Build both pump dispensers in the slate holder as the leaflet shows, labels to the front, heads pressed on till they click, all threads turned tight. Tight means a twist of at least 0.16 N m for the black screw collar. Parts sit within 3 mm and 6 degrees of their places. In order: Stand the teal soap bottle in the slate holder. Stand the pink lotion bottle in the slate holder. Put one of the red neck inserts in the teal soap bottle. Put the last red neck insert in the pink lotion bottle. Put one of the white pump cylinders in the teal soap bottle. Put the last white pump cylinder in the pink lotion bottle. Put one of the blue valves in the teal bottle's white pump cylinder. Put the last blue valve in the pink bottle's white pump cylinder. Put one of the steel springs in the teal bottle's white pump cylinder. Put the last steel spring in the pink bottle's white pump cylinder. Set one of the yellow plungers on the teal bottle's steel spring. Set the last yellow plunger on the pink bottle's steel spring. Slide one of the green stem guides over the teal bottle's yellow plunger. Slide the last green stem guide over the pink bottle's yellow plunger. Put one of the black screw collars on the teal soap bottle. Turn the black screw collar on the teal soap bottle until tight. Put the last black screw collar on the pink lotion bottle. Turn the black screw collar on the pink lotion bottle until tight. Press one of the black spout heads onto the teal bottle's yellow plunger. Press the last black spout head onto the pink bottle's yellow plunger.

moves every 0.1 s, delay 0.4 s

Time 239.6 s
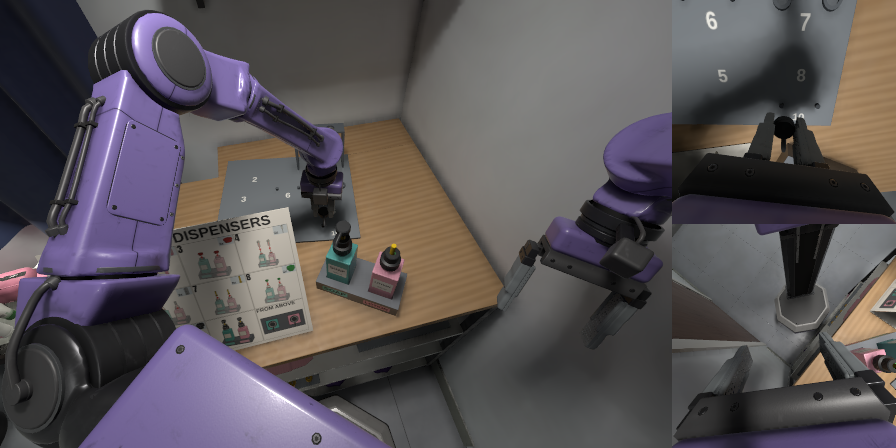C554 R569600281478588458412500547094e566507235 L494654371500600501599500490028e453542329 E528554

L535443453499513500500
L540453447499515500500
L544463443499516500500
L545477441499517501500
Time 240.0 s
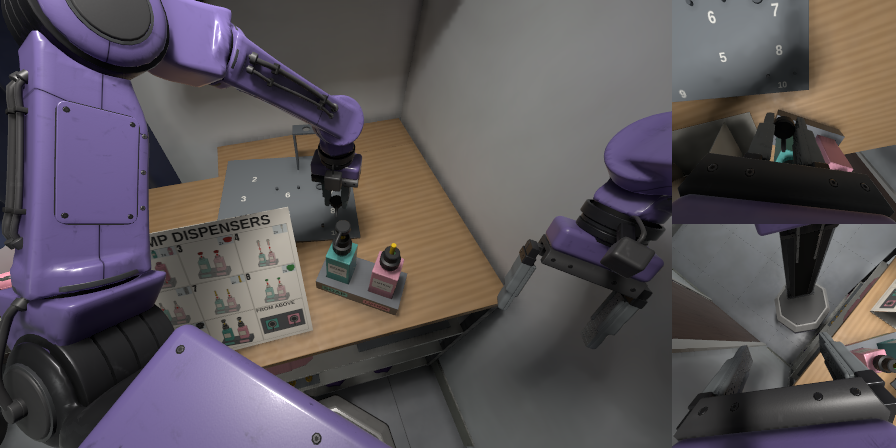C554 R569600281478588458412500547094e566507235 L503631359500600501598500479028e452526319 E528554

L544487443499516500500
L536496453499513500500
L527499466499510500500
L515501480
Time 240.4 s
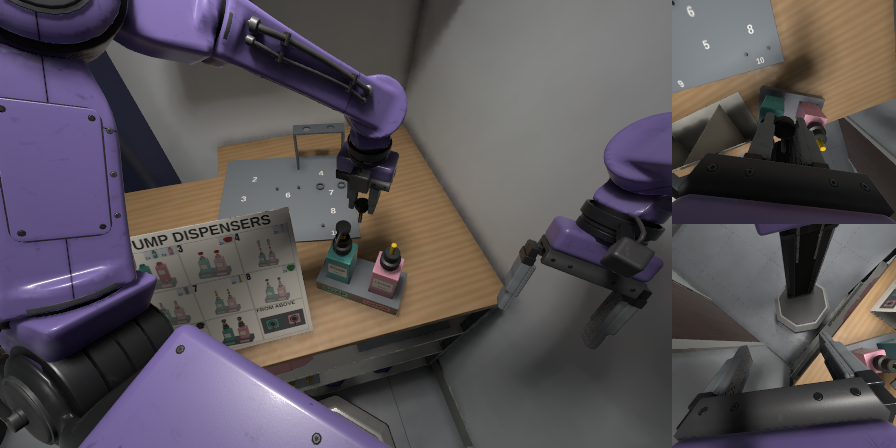C554 R569600281478588458412500547094e566507235 L519615339500600501592500460028e455515307 E528554

hold
hold
hold
hold
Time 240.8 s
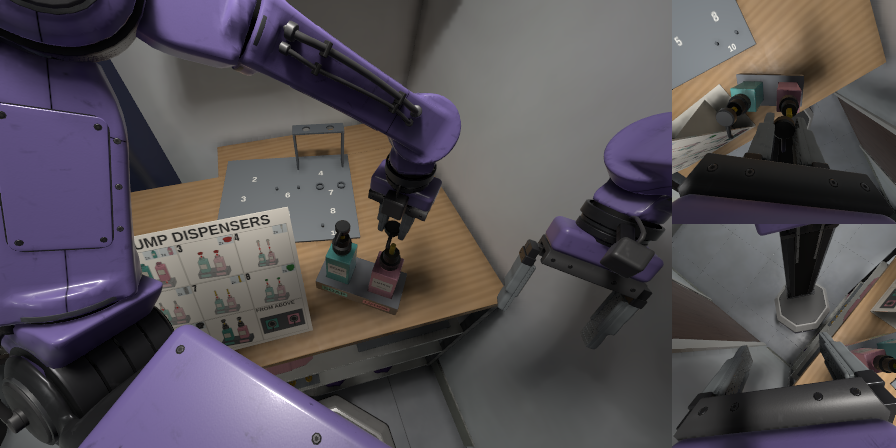C554 R569600281478588458412500547094e565507235 L529613326499600500586501448028e461514304 E528554

L501508501503501498500
L501516501506501496500
L501522501506500496500
L501521500
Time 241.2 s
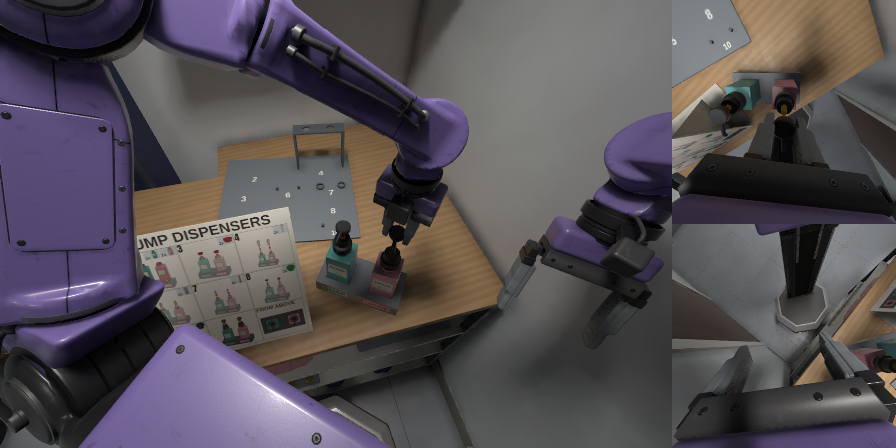C554 R569600281478588458412500547094e566507235 L529614325499600500585500448028e461514304 E528554

L500518500
L500515500
L500513500
L500512500
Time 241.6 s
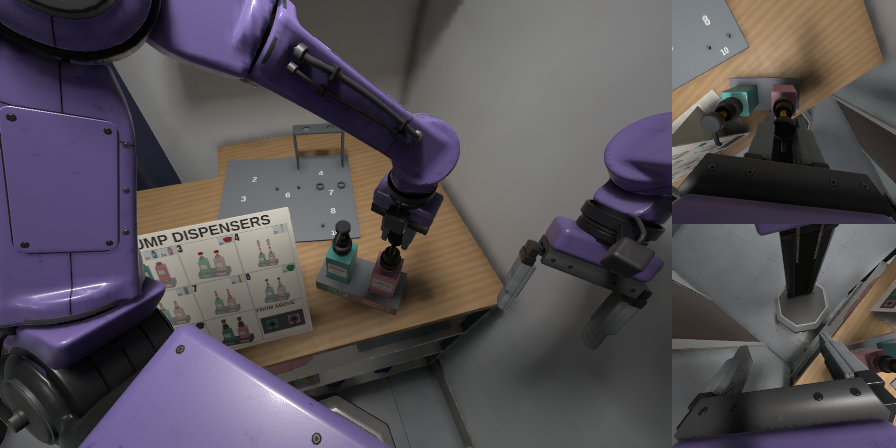C554 R569600281478588458412500547094e566507235 L530620325503600505585500448028e463514304 E528554

L499512500
hold
hold
hold
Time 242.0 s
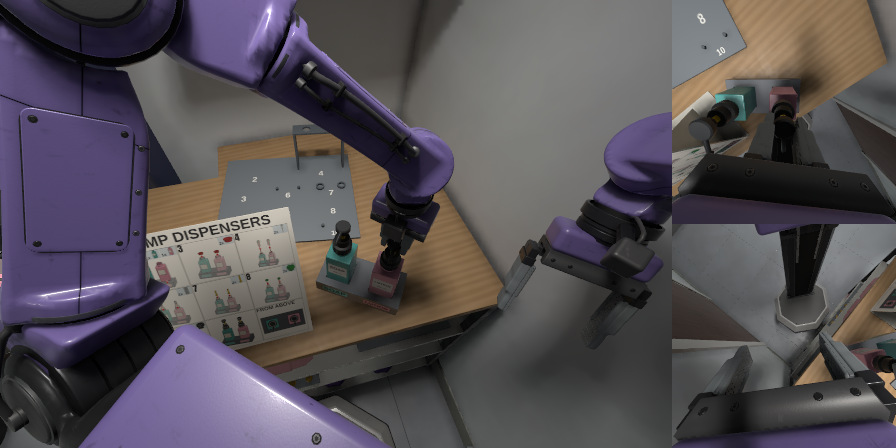C554 R569600281478588458412500547094e566507235 L530623326504600506585500448028e465516305 E528554

L499506501
L499501501
L500496501
L500493501
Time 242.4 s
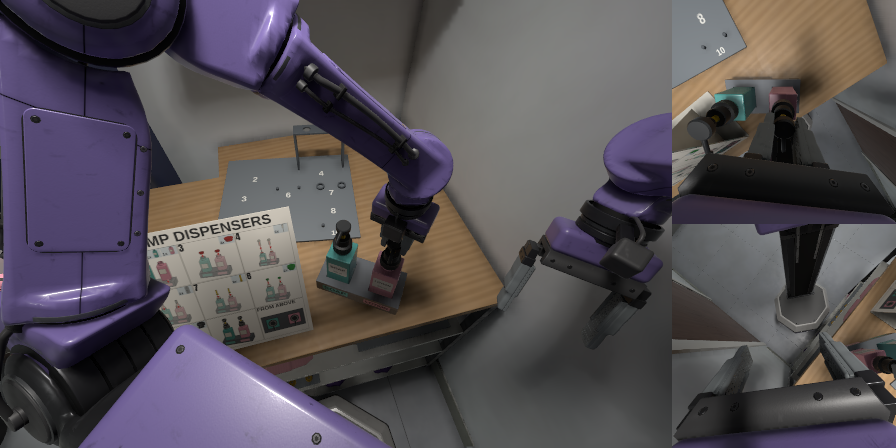C554 R569600281478588458412500547094e566507236 L530623326504600506585500448028e465516305 E528554

L500492501
hold
hold
hold
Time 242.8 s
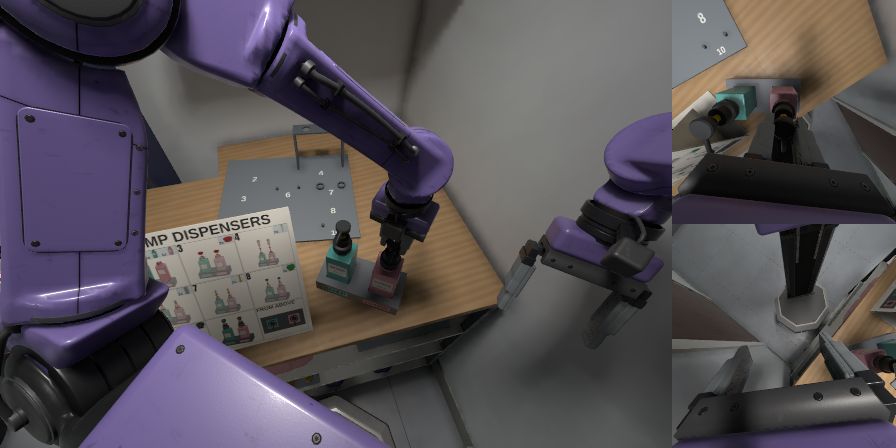C554 R569600281478588458412500547094e566507235 L529622325503600506585500448028e464515304 E528554

hold
L501504501500501500500
L500507500500501500513
hold
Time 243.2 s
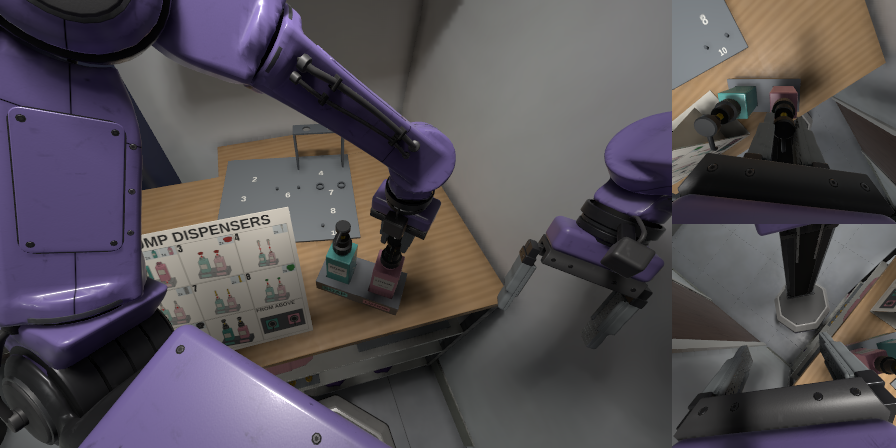C554 R569600281478588458412500547094e566507235 L529621325503600506585500448028e464515304 E528554

hold
L500501500
L500498500
L500485500
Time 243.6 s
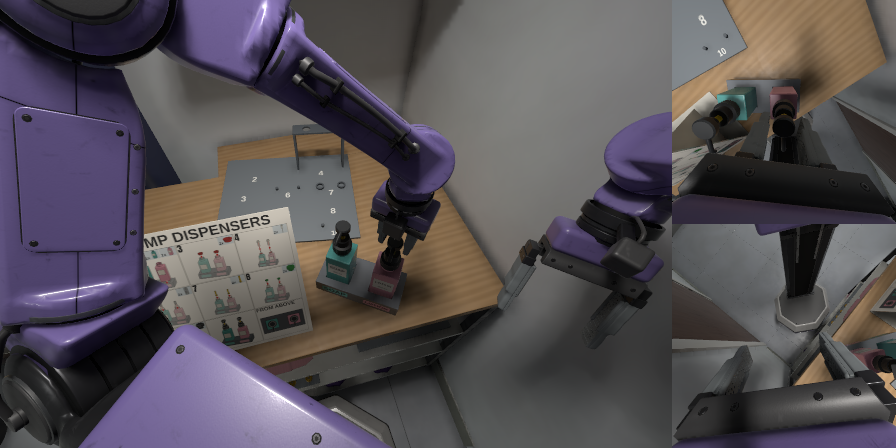C554 R569600281478588458412500547094e566507235 L529622325503600506585500447041e464515304 E528554

L500470500
L500455500
L500449500e481487484
L500452500e484488485
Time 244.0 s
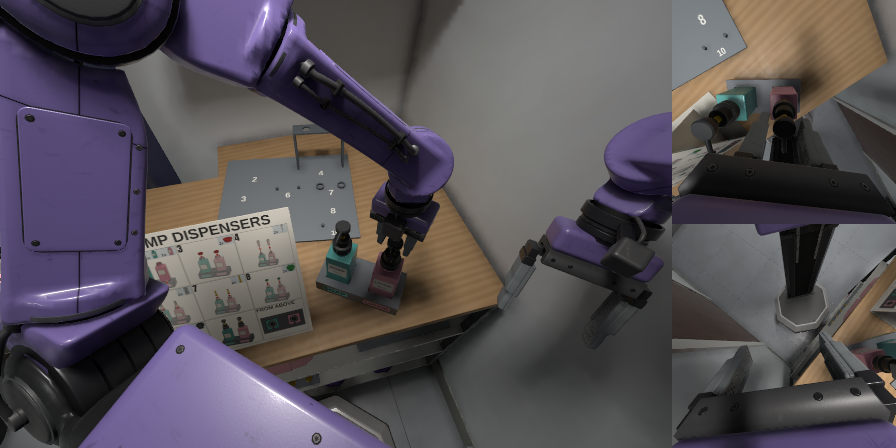C554 R569600281478588458412500547094e566507235 L529622325503600506585500447041e464515304 E528554

L500461500e488491488
L501477499e493496494
L501489500
hold
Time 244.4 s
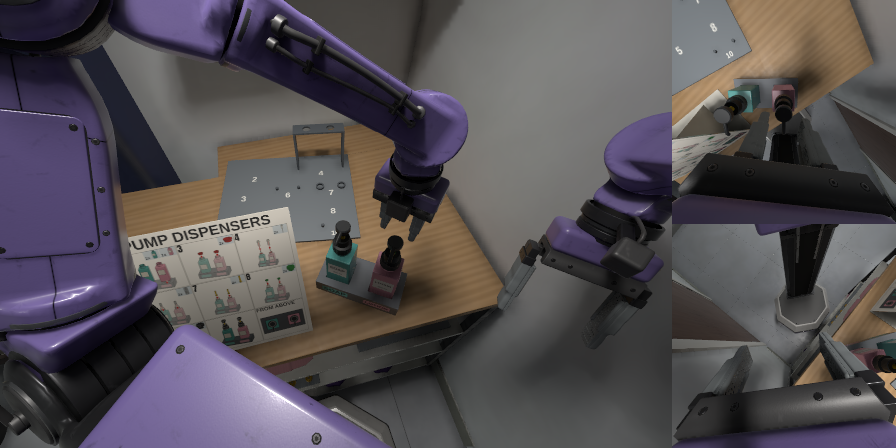C554 R569600281478588458412500547094e566507235 L529605325504600506585500447041e457511300 E528554

hold
hold
hold
hold
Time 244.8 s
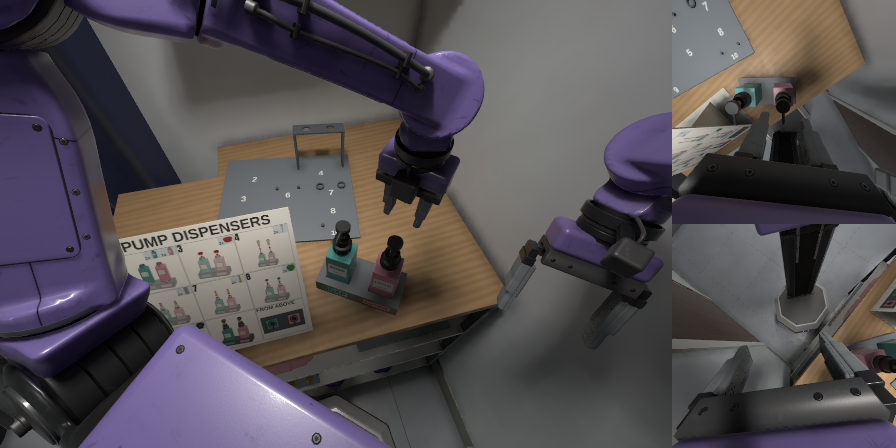C554 R569600281478588458412500547094e566507235 L530599325504600506585500447041e455510298 E528554

hold
hold
hold
hold
